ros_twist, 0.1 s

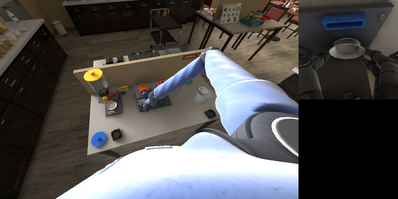R 693 -118 49, 69 0 -73, 9 99 8, 94, tips 0 -64 176, 15 56 178, -15 50 178. Base. Head -15 56. Camera 126 -24 928, 54 -14 -83, -26 -97 0

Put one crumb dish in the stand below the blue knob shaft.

twist: {linear: {x: 0.001, y: 0.001, z: -0.006}, angular: {x: 0.00, y: 0.00, z: 0.00}}
gripper: {position: 0.079}
thumb: {thumb_x: 0.000, thumb_y: 0.000, thumb_z: 0.000}
index: {index_x: 0.000, index_y: 0.000, index_z: 0.000}
middle: {middle_x: 0.000, middle_y: 0.000, middle_z: 0.000}
cmd_vel: {linear: {x: 0.000, y: 0.000}, angular: {z: 0.00}}
head: {pan: 0.00, tilt: 0.00}
